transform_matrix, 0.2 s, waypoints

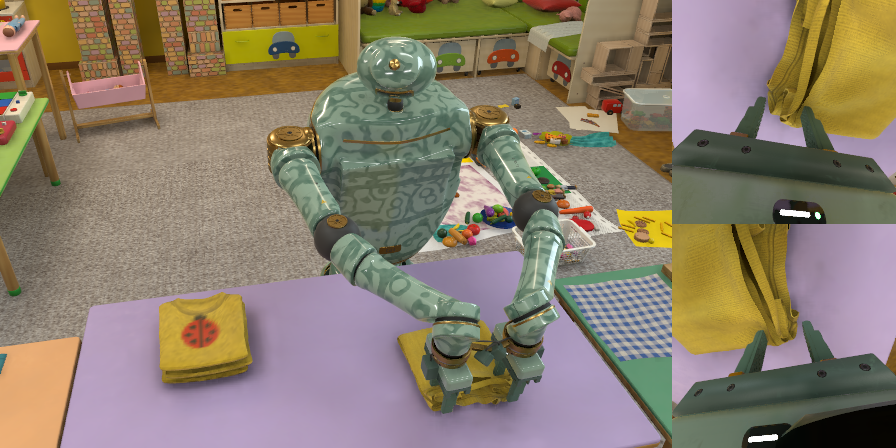R 658 -57 776, -13 1 -99, 99 0 -13, 50. L 660 77 772, -14 0 -99, -99 -1 14, 50. Base. Camera 1376 -425 1683, -81 19 -55, 23 97 -1
right matrix: 0.002 0.991 -0.131 0.658 1.000 0.000 0.015 -0.057 0.015 -0.131 -0.991 0.776; gripper: 0.050
left matrix: 0.006 -0.991 -0.137 0.660 -1.000 -0.006 -0.001 0.077 0.000 0.137 -0.991 0.772; gripper: 0.050
base: 0.000 0.000 0.000

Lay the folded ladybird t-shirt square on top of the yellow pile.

right matrix: 0.002 0.988 -0.157 0.660 1.000 -0.001 0.007 -0.057 0.006 -0.157 -0.988 0.776
left matrix: 0.006 -0.986 -0.164 0.663 -1.000 -0.006 0.000 0.077 -0.001 0.164 -0.986 0.772
